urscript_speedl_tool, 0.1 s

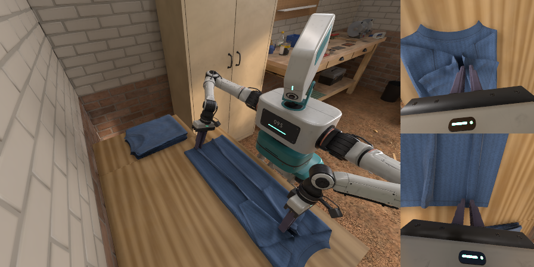R -46 720 770, -28 94 -18, -80 -33 -50, 14. L 283 710 302, -25 96 -15, -81 -29 -51, 13. Base. Camera 743, -3 63 78, 100 5 0

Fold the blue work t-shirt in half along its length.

speedl(in_tool([0.000, -0.047, -0.010, 0.45, 0.00, 0.00]), a=5) # right
rq_move(227) # right
speedl(in_tool([0.003, -0.019, -0.019, 0.28, 0.02, 0.00]), a=5) # left
rq_move(228) # left
set_base([0.000, 0.000, 0.00])
